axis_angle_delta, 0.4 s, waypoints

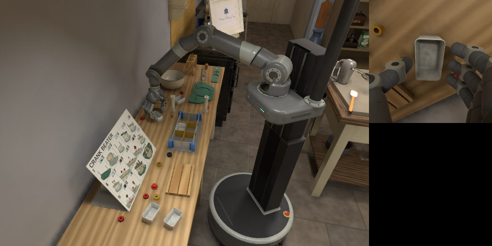R 555 -460 58, 2 1 -100, 93 37 3, 59, tips 0 -42 176, 30 40 178, 0 40 178, -30 40 178. Base. Camera 847 910 1036, -27 -75 -61, -94 33 1

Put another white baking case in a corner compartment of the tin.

position: 0.0 0.0 -0.9; rotation: -0.60 -0.73 -0.32 0.2; gripper: 5.5; thumb: 0.0 0.4 0.0; index: 0.0 -0.4 0.0; middle: 0.0 -0.4 0.0; ring: 0.0 -0.4 0.0
base: 0.0 0.0 0.0
